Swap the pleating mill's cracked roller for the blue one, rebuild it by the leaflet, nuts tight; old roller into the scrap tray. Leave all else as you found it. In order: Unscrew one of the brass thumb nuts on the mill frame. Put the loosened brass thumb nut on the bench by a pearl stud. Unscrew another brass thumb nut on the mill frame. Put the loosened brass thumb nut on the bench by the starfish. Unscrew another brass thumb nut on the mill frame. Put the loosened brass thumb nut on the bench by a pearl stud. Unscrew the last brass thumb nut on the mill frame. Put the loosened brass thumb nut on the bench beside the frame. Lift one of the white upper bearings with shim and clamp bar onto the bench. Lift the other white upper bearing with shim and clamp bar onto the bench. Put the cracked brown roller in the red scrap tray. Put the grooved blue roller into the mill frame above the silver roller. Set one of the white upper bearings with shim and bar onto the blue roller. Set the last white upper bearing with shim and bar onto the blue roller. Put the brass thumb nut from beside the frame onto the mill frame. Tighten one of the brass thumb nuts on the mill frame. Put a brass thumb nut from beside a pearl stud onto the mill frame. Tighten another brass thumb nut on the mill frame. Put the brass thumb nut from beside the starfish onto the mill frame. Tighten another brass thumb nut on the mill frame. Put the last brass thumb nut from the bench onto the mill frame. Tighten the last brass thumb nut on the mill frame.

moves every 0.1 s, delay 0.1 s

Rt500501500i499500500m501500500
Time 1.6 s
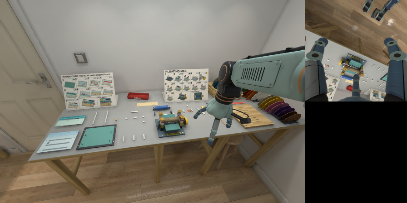C537 R565599336500600499401500490142t500418647i571541647m429541647e552512253

R505500499500505500500t500512500i490494500m510494500
R513500498500512500500
R519500498501526500500t500510499i491495499m509495499
R522501498501543500500t500507499i491495499m509495499
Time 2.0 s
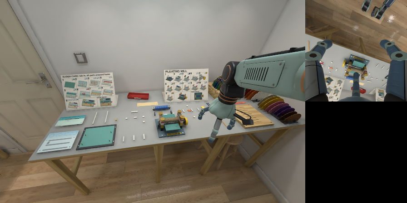C537 R569599335500600500400500503125t500429647i561535647m439535647e553512253

R521501498500553500500t500506500i490495500m510495500
R520500498500555500500t500505500i490494500m510494500
R520500498500555500500t500506500i489494500m511494500
R520500498500556500500t500507500i490494500m510494500
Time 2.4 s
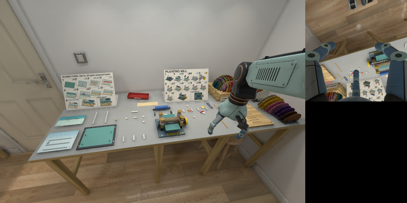C537 R579600334500600500439500579100t500438646i548528647m452528647e554513254

R520501498500556500500t500508500i490494500m510494500
R520501498500555500500t500509500i490494500m510494500
R520500498500556500500t500509500i490494500m510494500
R520500498500556500500t500509500i490494500m510494500
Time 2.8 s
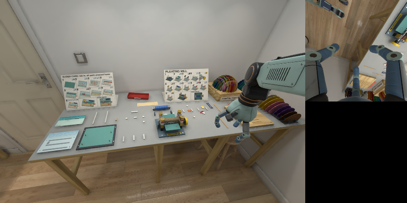C537 R587600333500600500508500600078t500447646i538522647m462522647e555513256

R519500498500555500500t500511500i490494500m510494500
R519501498500555500500t500512500i491495500m509495500
R520501498500556500500t500512500i496497500m504497500
R520500498500556500500t500512500i496498500m504498500
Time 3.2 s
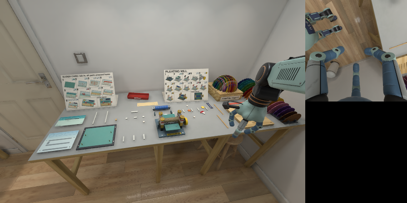C537 R595600332500600500579500561051t500461647i527515647m473515647e557514258

R520500498500555500500t500505499i492496498m508496498
R520501498500556500500t500518493i474485487m526485487
R520501498500556500500t500507498i492495497m508495497
R520500498500556499500t500519493i482489489m518489489
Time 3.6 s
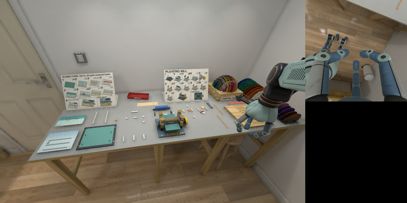C537 R604600332499600500598501482017t500477643i511506641m489506641e559515260

R520500498500556499500t500494504i515509507m485509507
R519500498501555500500
R520500497501555500500
R521500497500555500500i507504502m493504502
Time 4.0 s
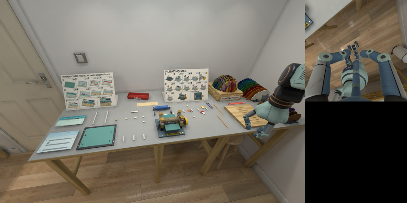C537 R612600331499600500552501415032t500474646i520512646m480512646e562516263

R521501498500545500500
R520501498500529500500
R514500499500515499500
R506500499
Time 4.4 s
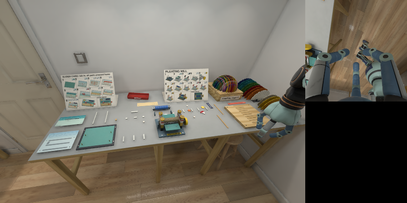C537 R621600330499600500497500400039t500472647i524514647m476514647e566517265

R501500500
R500500500500500500500
hold
B501501500
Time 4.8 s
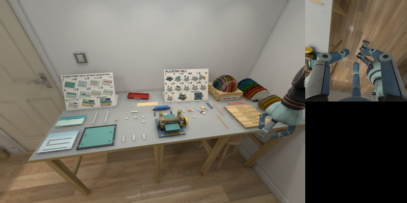C537 R622600330500600500495500400039t500472647i524514647m476514647e567517265

B503503499
B505507497
B508510496
B511514495
